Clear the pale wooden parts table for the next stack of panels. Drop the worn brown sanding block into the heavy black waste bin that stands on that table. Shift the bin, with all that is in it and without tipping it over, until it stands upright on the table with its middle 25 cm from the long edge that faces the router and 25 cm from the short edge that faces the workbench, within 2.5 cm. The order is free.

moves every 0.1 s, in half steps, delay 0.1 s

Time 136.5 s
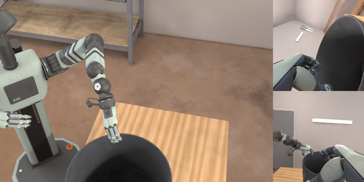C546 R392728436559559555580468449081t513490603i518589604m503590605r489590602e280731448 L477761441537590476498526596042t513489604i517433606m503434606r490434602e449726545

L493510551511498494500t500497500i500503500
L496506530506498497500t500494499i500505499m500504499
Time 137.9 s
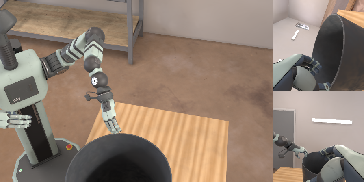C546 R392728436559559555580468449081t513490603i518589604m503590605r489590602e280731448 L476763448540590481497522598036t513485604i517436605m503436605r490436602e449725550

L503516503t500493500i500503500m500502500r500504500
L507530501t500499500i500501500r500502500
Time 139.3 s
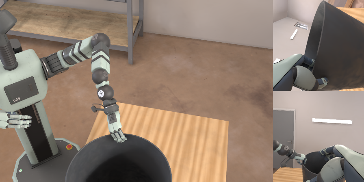C546 R392728435559559555580468449081t513490603i518589604m503590605r489590602e280731448 L481780447540590481497522598009t513472604i517451605m503451606r489449602e455732549

Lt500496500
Lt500496500i500500499
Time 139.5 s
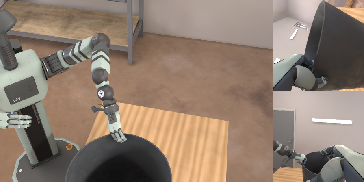C546 R392728435559559555580468449081t513490603i518589604m503590605r489590602e280731448 L481780447540590481497522598006t513470604i518452606m503450606r489449602e455732549

Lt499496500i500500499
L499500507t499496500
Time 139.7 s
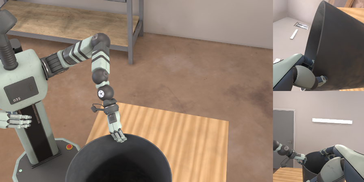C546 R392728435559559555580468449081t513490603i518589604m503590605r489590602e280731448 L481780447540590481497522598004t513468604i518451605m503450606r489449602e455732549

L500498514t500496500
L501496525t501492497i500506498m500504498r500502499
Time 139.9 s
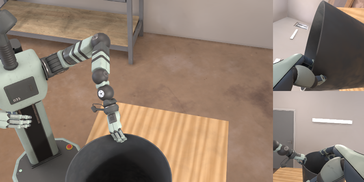C546 R392728435559559555580468449081t513490603i518589604m503590605r489590602e280731448 L481780448540590481498522598004t513464604i518449606m503448606r489447603e455733550

L502496547501500501500t503478489i499516494m500510496r501505498
L504494568t505468477i498525488m501516492r501508497
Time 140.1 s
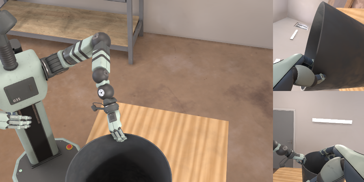C546 R392728434559559555580468449081t513490603i518589604m503590605r489590602e279731448 L481780450539590481498521598000t513461603i518448606m503448607r489447603e456733554

L507492585499500501500t505469477i498527486m501517491r501509497
L509492595499500501500i498527486m501517491r501508497
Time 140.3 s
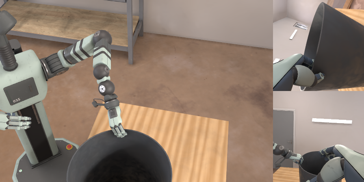C546 R392728435559559555580468449081t513490603i518589604m503590605r489590602e279731448 L481780461539590481498521598000t513459602i518449606m502448606r489447603e457734562

R500498508 L511492596
L506490592500498503500e511544575
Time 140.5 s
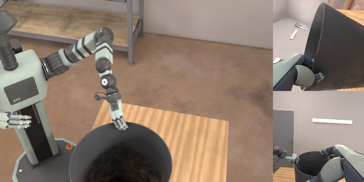C546 R392728436559559555580468449081t513490603i518589604m503590605r489590602e279731448 L483780471538591481498521598000t513460602i518450606m502449606r490448603e458738571

L506490589e514560569
L506492589499500501500e513570565
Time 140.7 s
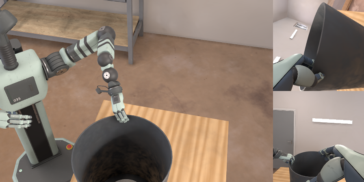C546 R392728435559559555580468449081t513490603i518589604m503590605r489590602e280731448 L483780478537591481498521598000t513460602i518450606m502449606r490448602e460745579

R499498504 L506490589499500501500e508574558
L505490590e504572548
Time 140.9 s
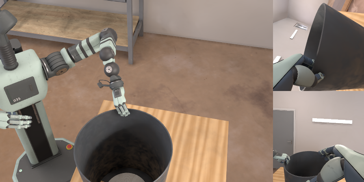C546 R393728435559559555580468449081t513490603i518589604m503590605r489590602e280731448 L484780487536591481499521598000t513460602i518450606m502449606r490448602e461753586

L503492592499498501500e499572541
L503492592e494566538
